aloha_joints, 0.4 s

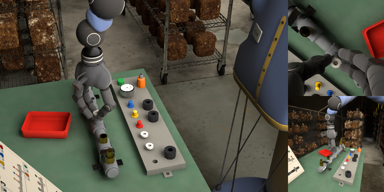R joints 128 9 -125 105 -55 28 -130, 714 54 82, 1 -2 -100, 68 -73 2, 13, tips 0 -19 176, 15 13 176, -15 18 178. Torso joints 570. Camera 832 1075 862, -21 -79 -58, -97 25 1
[2.229, 0.159, -2.177, 1.828, -0.965, 0.497, -2.273, 0.08, 0.000, -0.019, 0.176, 0.015, 0.013, 0.176, -0.015, 0.018, 0.178, 0.570]

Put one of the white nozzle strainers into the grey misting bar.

[2.238, 0.161, -2.173, 1.827, -0.970, 0.508, -2.276, 0.14, 0.000, -0.023, 0.176, 0.015, 0.019, 0.176, -0.015, 0.022, 0.178, 0.570]
